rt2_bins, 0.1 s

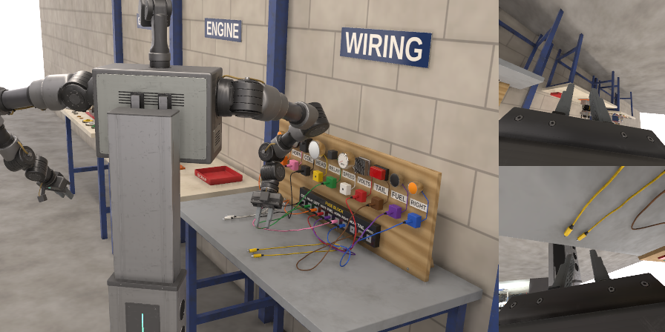R 311 -299 102, -63 10 -77, -21 -98 4, 30. L 383 487 137, 69 -18 -71, 26 97 0, 30. Base. Camera -1596 -484 865, 95 12 -27, 13 -99 3

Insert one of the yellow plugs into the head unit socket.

0 126 130 126 129 128 113 185 128 128 128 128 128 128 186 128 128 128
